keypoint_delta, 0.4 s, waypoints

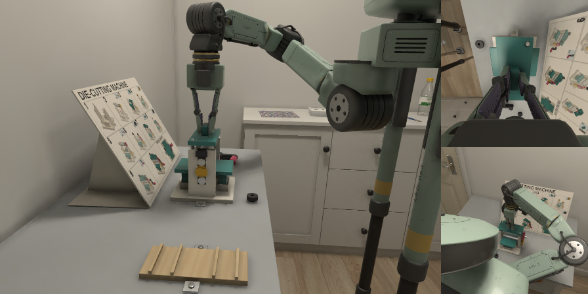R -34 166 756, 0 100 0, -100 0 9, 15. Base. Camera 1118, 0 28 96, 100 -2 0

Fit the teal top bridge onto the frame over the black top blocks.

R500511500492499501508499499 B500500500
